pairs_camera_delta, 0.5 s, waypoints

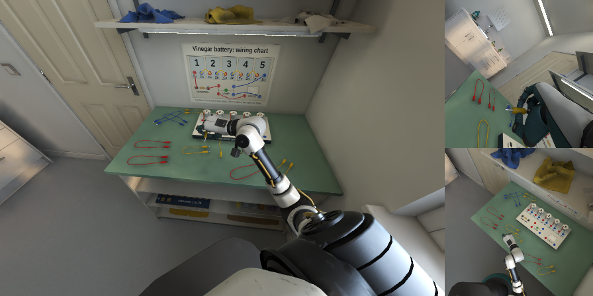R -74 -57 631, -45 24 86, -82 -49 -29, 0, tips 16 35 105, 21 57 107, 6 45 63, -10 43 56, -22 42 51. Base. Head -28 45. Camera 1503, 0 -70 -72

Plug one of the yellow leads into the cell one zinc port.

position x=-31 y=-80 z=-58 rotation rx=+24.1 ry=-5.1 rz=-8.0 grip=-1 thumb thumb_x=+3 thumb_y=+14 thumb_z=-8 index index_x=+1 index_y=-14 index_z=-8 middle middle_x=+0 middle_y=-1 middle_z=+1 ring ring_x=+0 ring_y=+0 ring_z=+0 little little_x=+1 little_y=-1 little_z=+1 | base forward=+0 left=+0 turn_left=+0.0
